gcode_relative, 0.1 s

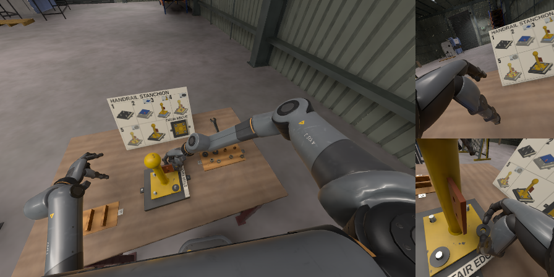R 477 115 902, -34 26 -90, 66 75 -3, 13, tips 17 25 108, 26 65 110, 6 45 66, -13 41 59. L 493 415 971, 48 -24 -84, -85 -37 -38, 91, tips 17 8 123, 28 -99 126, 6 -101 124, -13 -40 67. Base. Camera 126 -11 1524, 63 -9 -77, -14 -99 0

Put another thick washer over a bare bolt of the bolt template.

T1 G91 G1 X0.0 Y0.1 Z-2.2 A0.0 B0.0 C0.0 S0.1
T2 G91 G1 X0.0 Y0.0 Z0.0 A0.0 B0.0 C0.0 S91.3
